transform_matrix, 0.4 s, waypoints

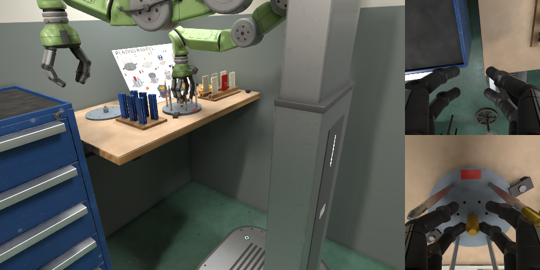R 503 -146 864, -1 1 -100, 0 100 1, 38, tips 18 -27 147, 18 27 146, -18 17 148, -18 -18 148. L 467 354 1036, 0 0 -100, -16 -99 0, 37, tips 18 27 147, 18 -26 146, -18 -26 146, -18 26 146. Base. Camera -315 698 1179, 59 -70 -40, -77 -63 -4
right matrix: -1.000 0.003 -0.009 0.503 0.003 1.000 0.005 -0.146 0.009 0.005 -1.000 0.864; gripper: 0.038; thumb: 0.018 -0.027 0.147; index: 0.018 0.027 0.146; middle: -0.018 0.017 0.148; ring: -0.018 -0.018 0.148
left matrix: 0.988 -0.157 0.002 0.467 -0.157 -0.988 0.003 0.354 0.002 -0.003 -1.000 1.036; gripper: 0.037; thumb: 0.018 0.027 0.147; index: 0.018 -0.026 0.146; middle: -0.018 -0.026 0.146; ring: -0.018 0.026 0.146
base: 0.000 0.000 0.000

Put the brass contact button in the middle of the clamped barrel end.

right matrix: -1.000 0.003 -0.004 0.503 0.003 1.000 0.006 -0.146 0.004 0.006 -1.000 0.848; middle: -0.018 0.013 0.147; ring: -0.018 -0.014 0.147
left matrix: 0.988 -0.157 0.002 0.467 -0.157 -0.988 0.004 0.354 0.001 -0.004 -1.000 1.036; index: 0.018 -0.027 0.146; middle: -0.018 -0.027 0.146; ring: -0.018 0.027 0.146
